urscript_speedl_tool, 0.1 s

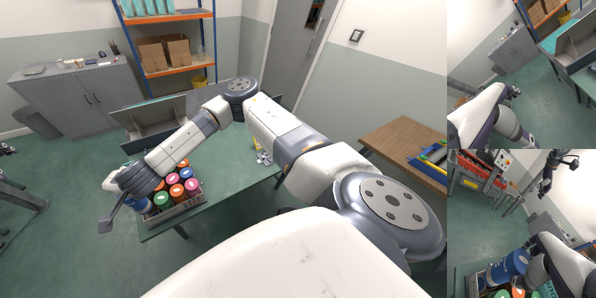R -313 467 207, -13 98 13, -95 -16 28, 35, tips 15 13 124, 16 81 125, 7 45 63, -10 43 56, -22 42 50. L -688 387 273, 0 100 0, 53 0 -85, 96, tips 15 12 123, 21 -106 124, 4 -106 125, -13 -107 122, -28 -104 102. Base. Camera 736, 0 76 65, 100 0 0

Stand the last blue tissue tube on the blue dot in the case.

speedl(in_tool([0.009, -0.014, 0.062, 0.00, 0.00, 0.00]), a=5) # right
rq_move(203) # right
set_thumb([0.000, 0.000, 0.000]) # right
set_index([0.000, 0.000, 0.000]) # right
set_middle([0.000, 0.000, 0.000]) # right
set_ring([0.000, 0.000, 0.000]) # right
set_little([0.000, 0.000, 0.000]) # right
speedl(in_tool([0.000, 0.000, 0.000, 0.00, 0.00, 0.00]), a=5) # left
rq_move(0) # left
set_thumb([0.000, 0.000, 0.000]) # left
set_index([0.000, 0.000, 0.000]) # left
set_middle([0.000, 0.000, 0.000]) # left
set_ring([0.000, 0.000, 0.000]) # left
set_little([0.000, 0.000, 0.000]) # left
set_base([0.000, 0.000, 0.00])
